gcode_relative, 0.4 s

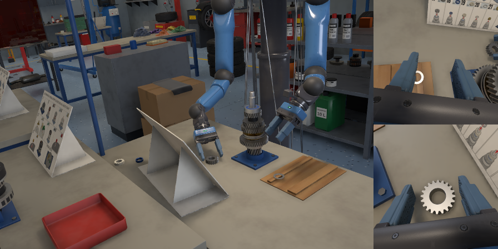R 568 -181 31, 63 44 -64, 57 -82 -1, 71. L 628 86 169, 52 -56 -64, -74 -67 0, 55. Base. Camera 1784 224 695, -86 -35 -37, -34 93 -11

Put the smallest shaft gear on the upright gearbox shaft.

T1 G91 G1 X-0.1 Y-0.1 Z-10.0
